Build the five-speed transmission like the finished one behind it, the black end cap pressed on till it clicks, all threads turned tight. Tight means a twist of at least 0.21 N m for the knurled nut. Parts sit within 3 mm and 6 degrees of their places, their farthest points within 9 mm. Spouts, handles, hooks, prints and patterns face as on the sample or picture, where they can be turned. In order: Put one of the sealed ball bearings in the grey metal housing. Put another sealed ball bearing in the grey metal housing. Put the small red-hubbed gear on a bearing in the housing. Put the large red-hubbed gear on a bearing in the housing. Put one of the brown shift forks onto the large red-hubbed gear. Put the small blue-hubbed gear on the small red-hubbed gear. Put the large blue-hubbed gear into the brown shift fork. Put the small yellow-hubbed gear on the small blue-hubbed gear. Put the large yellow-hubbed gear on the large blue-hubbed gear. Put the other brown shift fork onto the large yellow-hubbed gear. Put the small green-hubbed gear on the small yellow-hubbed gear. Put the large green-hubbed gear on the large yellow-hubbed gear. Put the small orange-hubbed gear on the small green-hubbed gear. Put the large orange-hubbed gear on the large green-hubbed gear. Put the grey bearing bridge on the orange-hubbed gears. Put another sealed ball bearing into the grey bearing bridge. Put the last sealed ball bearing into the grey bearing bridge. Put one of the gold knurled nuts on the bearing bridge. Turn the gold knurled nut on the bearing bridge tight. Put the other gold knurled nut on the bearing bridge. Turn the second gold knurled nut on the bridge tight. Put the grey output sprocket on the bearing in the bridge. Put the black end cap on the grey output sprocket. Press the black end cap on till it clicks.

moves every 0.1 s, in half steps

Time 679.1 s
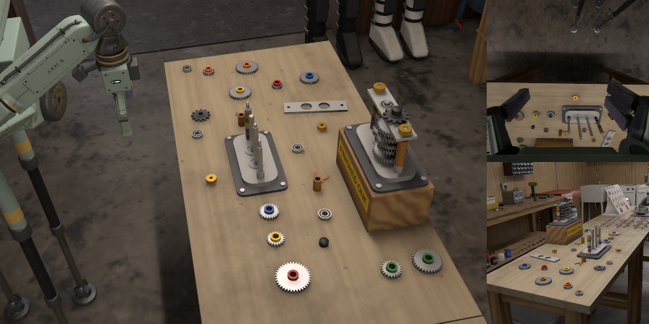C542 R429690502500600500482500598120e359671464

hold
R508500503
R519500509500498500460
R542500519500496500460e551498500
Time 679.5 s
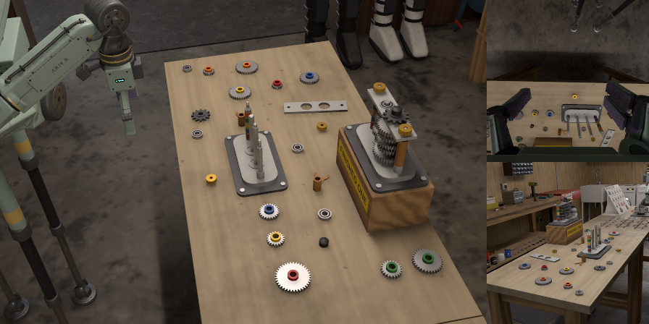C542 R432690503500600500481500598115e361671465

R564500529500492500460
R583502538500488500460e598498508
R594504545500486500460e607498515
R602510549500484498460e606496523
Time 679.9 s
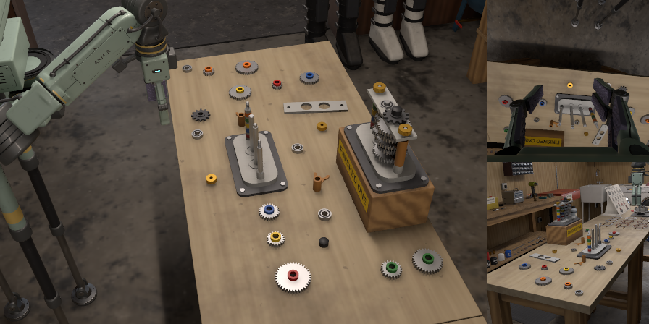C542 R450690511499600500472499596080e380670466

R600514546500482498461e597494530
R600518546500480498500e590492535
R600522546500478498500e583490540
R600528546498478498500e582498542
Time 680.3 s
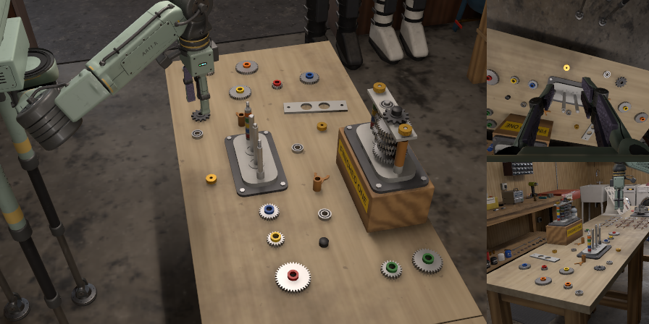C542 R471694521499600500459499591046e400668474

R598532544498478498500e582510542
R596538544500476498500e580518543
R595544541501476496500e576524545
R594550543501476496500e575528548
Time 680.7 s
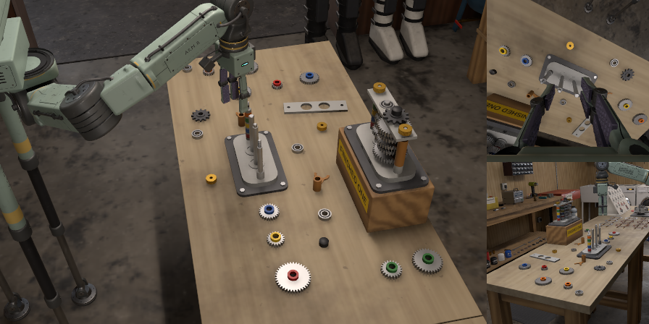C542 R491703530499600500444500583046e418671484

R591552541500476498500e571528552
R589558541500476498500e566532553
R587564538500478498500e564536555
R581570537501478496500e559538552
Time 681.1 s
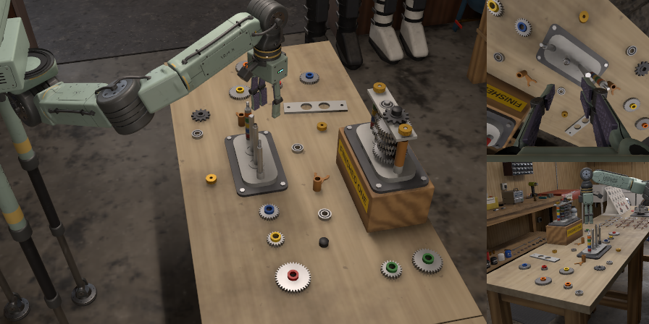C542 R509715539499600500431499573046e432678495

R578578535501478496500e553538551
R570586531500480498500
R563592526500482498500
R551594520500484498500
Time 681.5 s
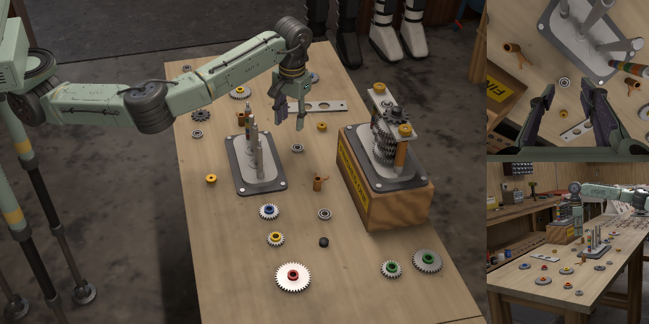C542 R523733545499600500422499562046e443687506

R536590514500488498500
R521574507500492498500e507536505
R510552504500494498500e502520498
R502528500
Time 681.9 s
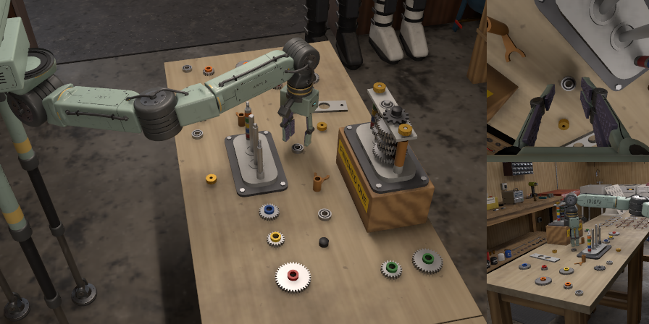C542 R527747547499600500418499558046e446695509

hold
hold
hold
R500506502
R501514504
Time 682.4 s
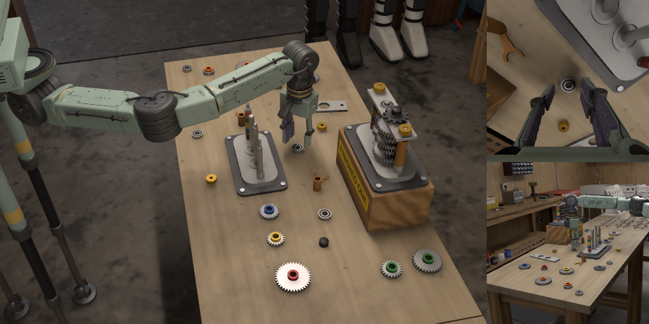C542 R527748547500600500418500558046e446696509

R501524504
R500532502
R498528500
R500518500498500498500
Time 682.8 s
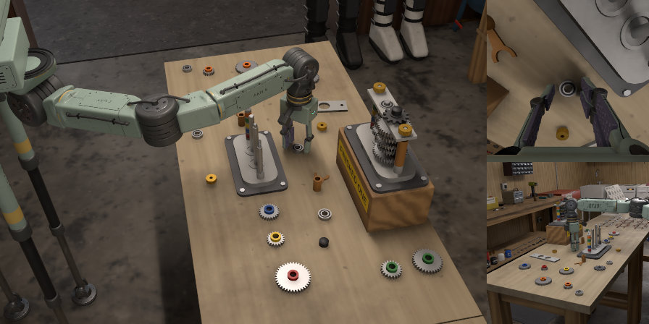C542 R527753547500600500418500558046e446699508

R500508500
R500504500500500500500
hold
R500500500500500500474
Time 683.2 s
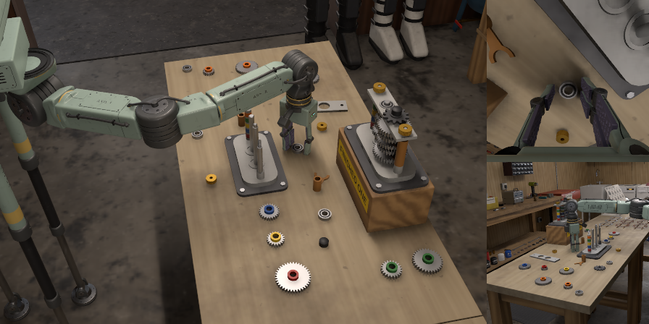C542 R527754548500600500418500558046e446699508

hold
R500500500
hold
hold
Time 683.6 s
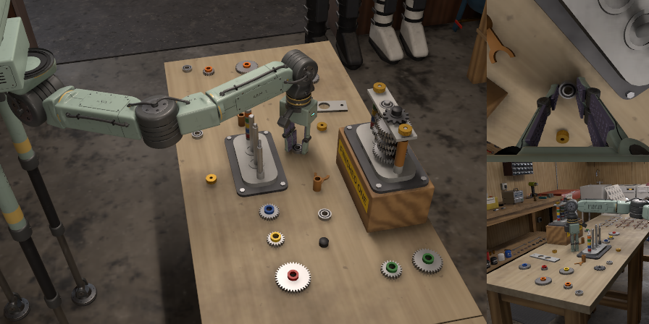C542 R527754547501600500418501558031e446699508

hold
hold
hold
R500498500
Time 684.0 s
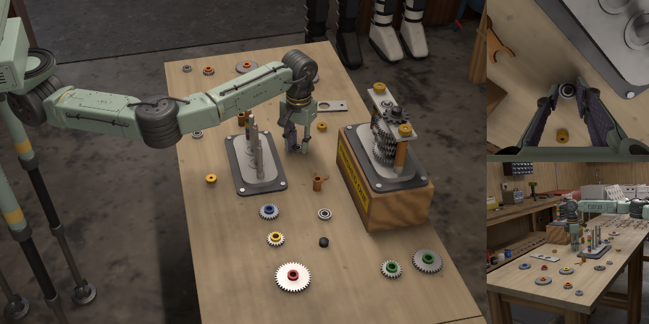C542 R527754548501600500418501558030e446699508

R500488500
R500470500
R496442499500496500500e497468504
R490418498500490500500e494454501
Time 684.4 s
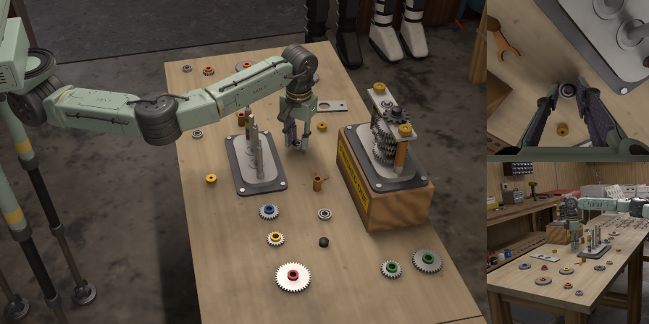C542 R527748548500600500418501557031e446696508

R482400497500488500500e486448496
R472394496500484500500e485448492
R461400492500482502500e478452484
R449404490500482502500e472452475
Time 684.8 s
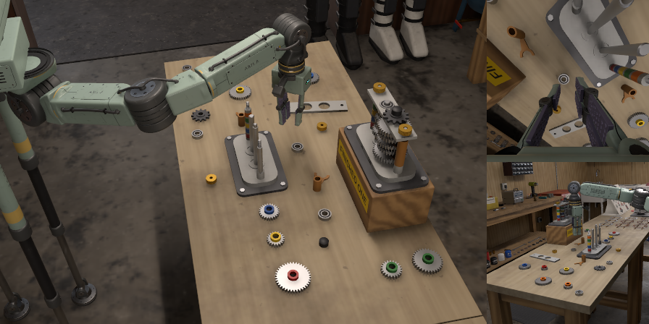C542 R521727546501600500412501547023e442685506

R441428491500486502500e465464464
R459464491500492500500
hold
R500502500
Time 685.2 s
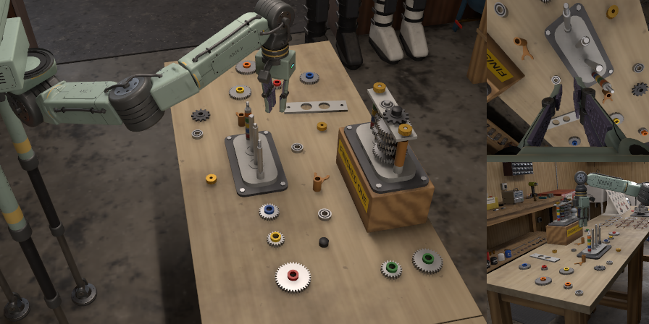C542 R513717545501600500409501541020e437680501

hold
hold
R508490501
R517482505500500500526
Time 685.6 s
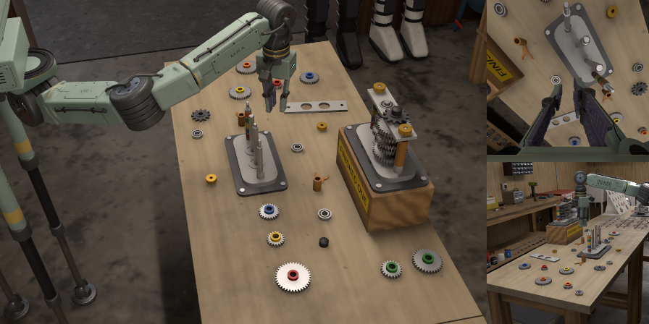C542 R514717545501600500409501541020e438680502

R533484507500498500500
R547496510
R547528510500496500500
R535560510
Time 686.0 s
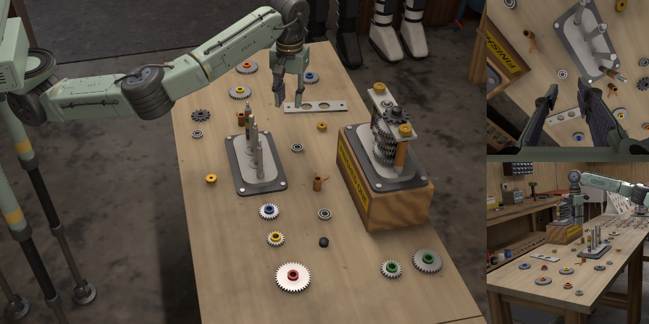C542 R522716547500600500408500540039e443681511

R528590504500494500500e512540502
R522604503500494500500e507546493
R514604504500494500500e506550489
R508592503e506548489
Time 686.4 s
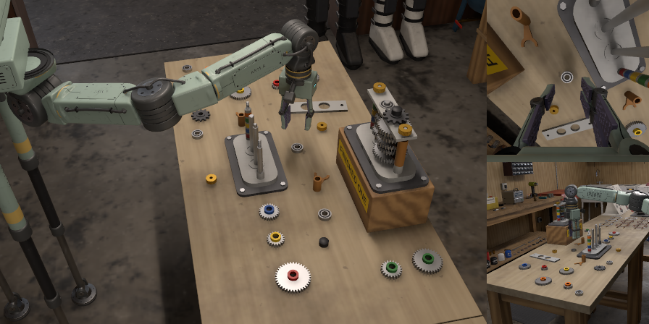C542 R527737548500600500407500536046e446691511

R504566501500498498500e504530490
R502544498500498500500e499518494
R500518498e500508498
Re498504498
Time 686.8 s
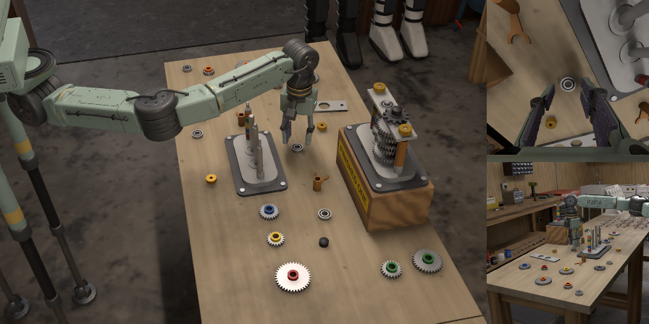C542 R527747548499600500406499535046e446695510

hold
hold
R500506502
R500514502
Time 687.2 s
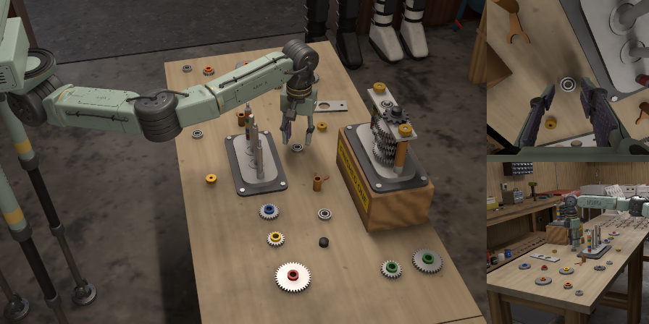C542 R527748548500600500406500535046e446696509

R500526502
R500532500
R498530500
R498518500
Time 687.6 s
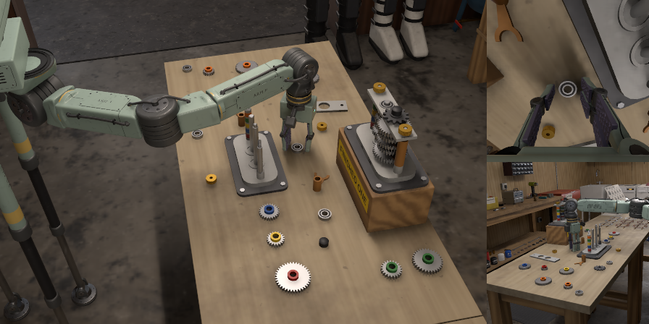C542 R527754548500600500406500535046e446699509

R500508500500500498500
hold
hold
R500500500500500500474
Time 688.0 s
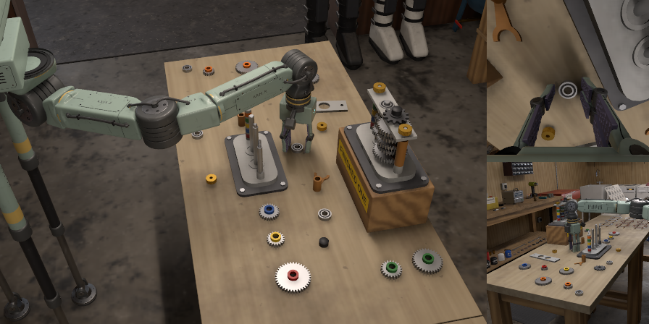C542 R527754548500600500406500535046e446699508

hold
hold
hold
hold
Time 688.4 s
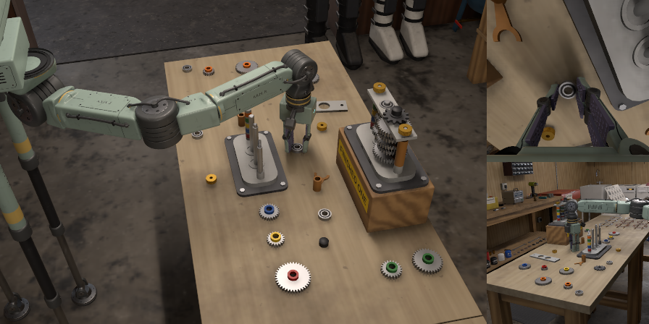C542 R527754548500600500406500535031e446699508

hold
hold
hold
R500498500
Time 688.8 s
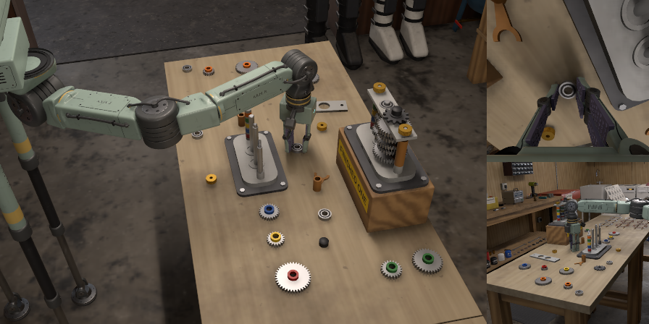C542 R527754548500600500406500535030e446699508

R500488500
R500470500
R496444501
R490418498e497458504
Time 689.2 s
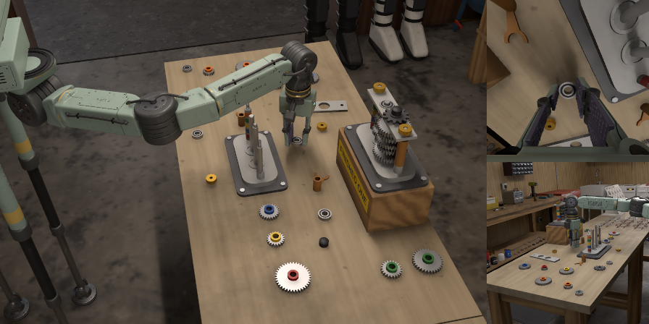C542 R526746548500600500406500535030e446697508

R483400495e490444498
R473394494e485442494
R459394491e479448482
R447402490e472452473
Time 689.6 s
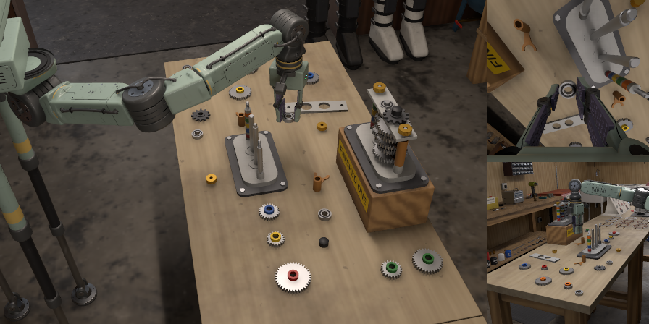C542 R520724547501600500406501535030e442686506

R437426488500500502500e466460462
R430452485e463474454
R422476483e455486442
R422492483
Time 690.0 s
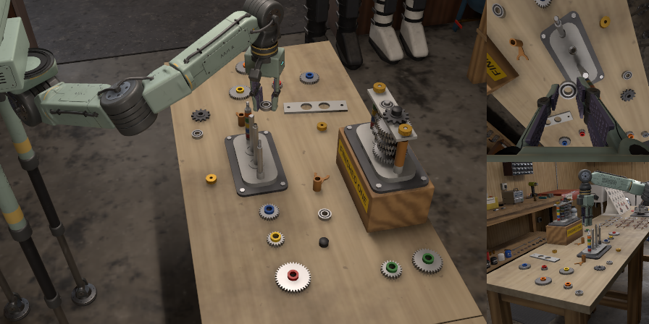C542 R504715544501600500406501535030e434679496

R437500488
R461502492
R481504495
R494502499
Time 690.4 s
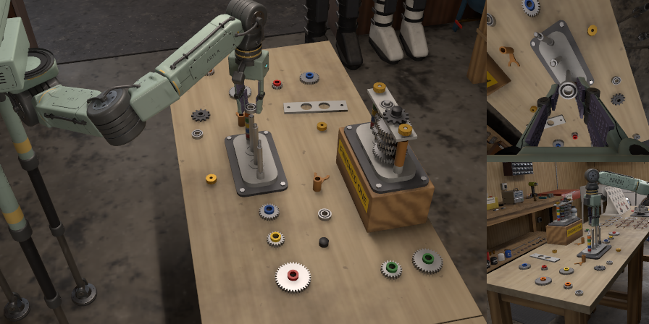C542 R497715542500600500406500535030e428680489

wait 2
R500500500
R500500500
R500508502
R502516502
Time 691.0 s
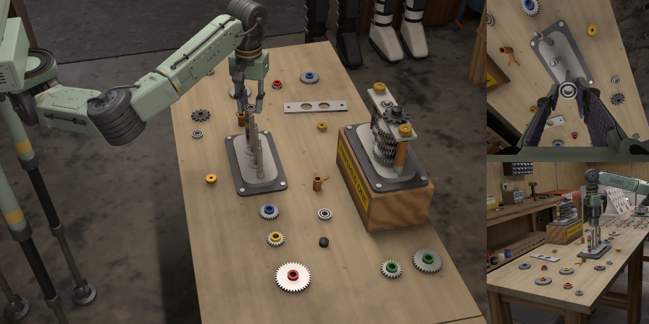C542 R497716542500600500406500535030e428680489

R502522502
R502524500e499506496
R500522500
R500514500500500500510
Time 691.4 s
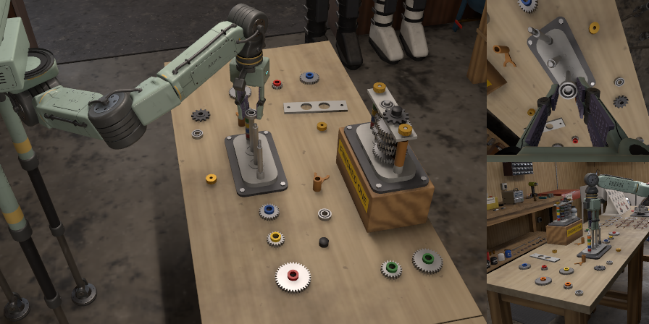C542 R497720542500600500406500535030e428682488

R500508500500500500507
hold
hold
R500496500
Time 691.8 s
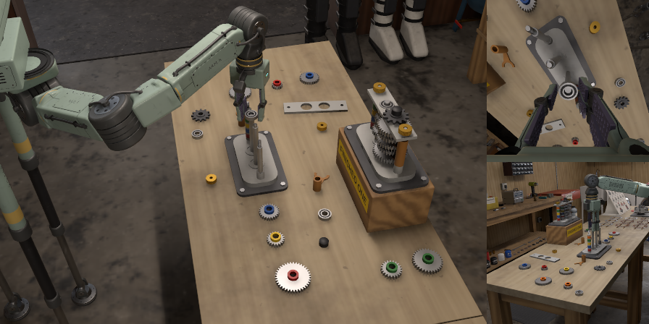C542 R497721542500600500406500535037e428682488

R500488500
R500480500
R498484500
R498492500
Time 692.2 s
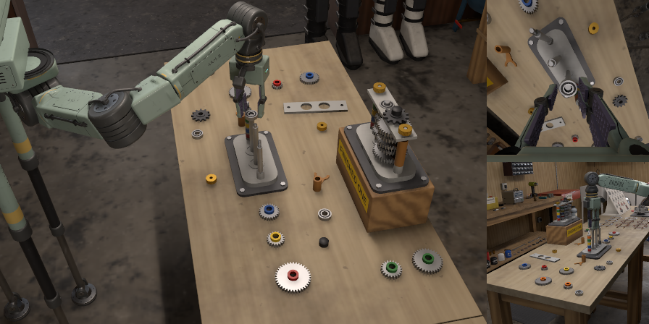C542 R497718542500600500406500535037e428681489

hold
R500500500500500500481
hold
hold
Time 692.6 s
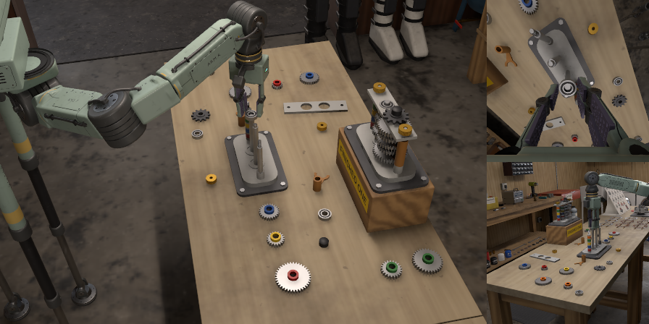C542 R497718542500600500406500535030e428681489

hold
hold
hold
R500502500
R500510500
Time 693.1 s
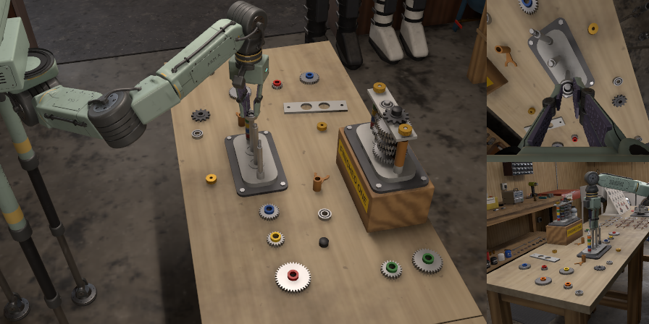C542 R497718542500600500406500535018e428681489

R500520500
R500530500
R502544498
R502554498e499520492
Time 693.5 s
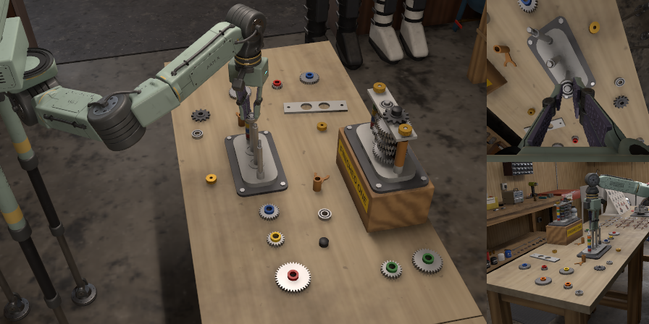C542 R497721542501600500406501535018e428683488

R502556500e499520492
R500560500e500526490
R500568500e500534488
R502570500e498534488
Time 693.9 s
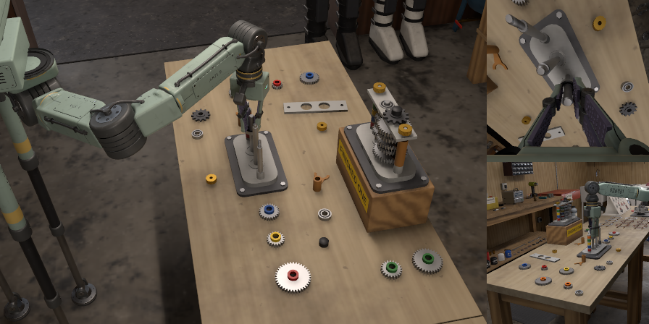C542 R497732542500600500406500535018e428688486

R500564500e501530492
R500552500e501524494
R500536500
R500516500
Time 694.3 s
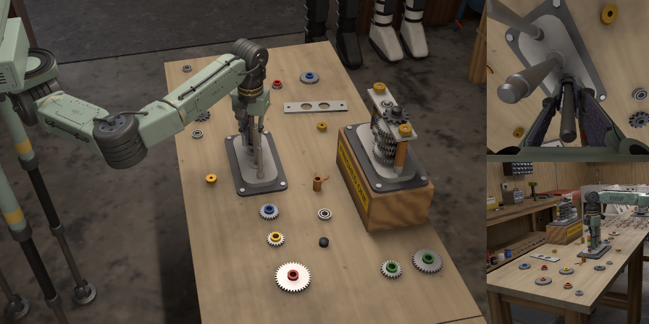C542 R497742542500600500406500535018e428693485

hold
hold
R500488500500500500508
R500474500
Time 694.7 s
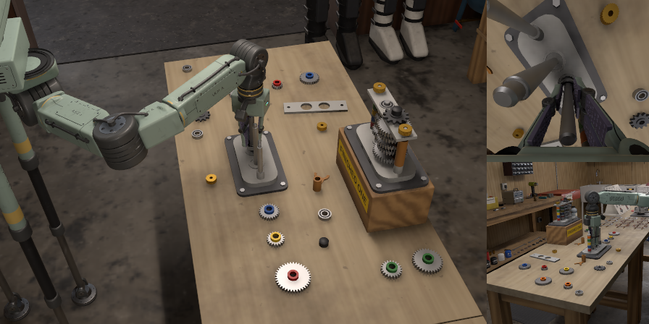C542 R497742542500600500406500535022e428693485

R500448500
R500426500e498462510
R500408500e498450514
R500402500e499450518
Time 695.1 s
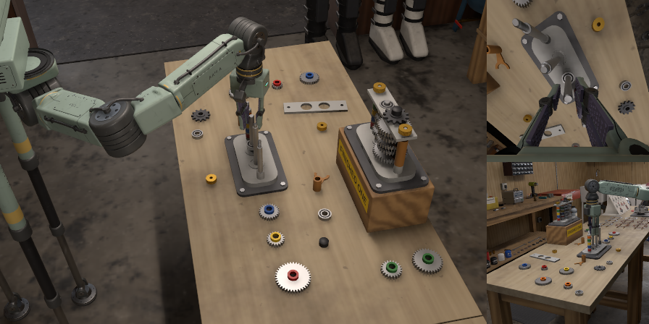C542 R497725542500600500406500535026e428686487

R498414502e501458518
R493434505e498466514
R475458514
R455474529500500500520
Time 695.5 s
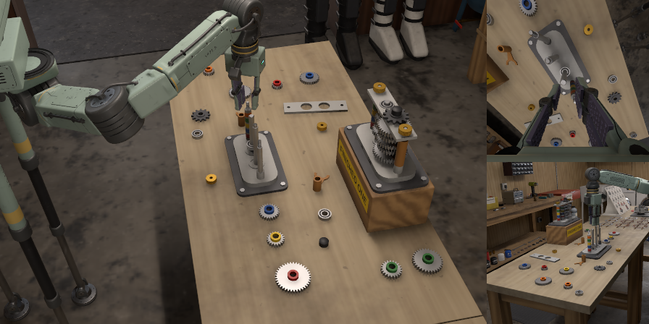C542 R494713544500600500406500535026e428678489

R431494542
R419512550e479496480
R415532551e483502481
R417544552e488510484
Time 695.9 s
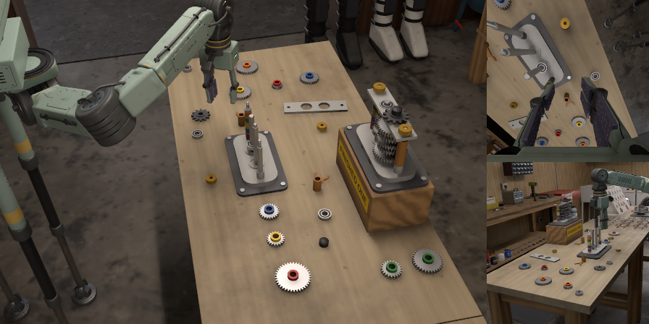C542 R477716555501600499406501534046e424677486

R421560548e492518485
R428570543e498524488
R439580537e502526490
R451586531
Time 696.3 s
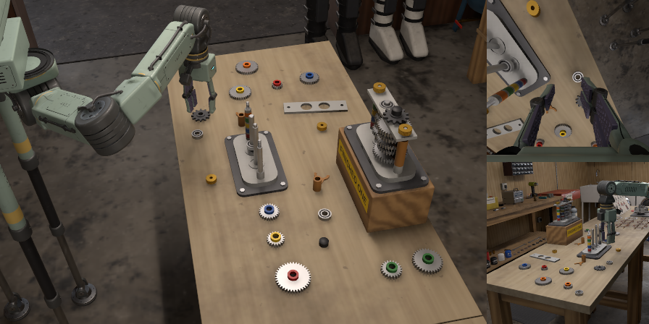C542 R463731563501600499406501535046e423681483

R462588522
R475578514
R487560508e505528495
R495538503e502514498
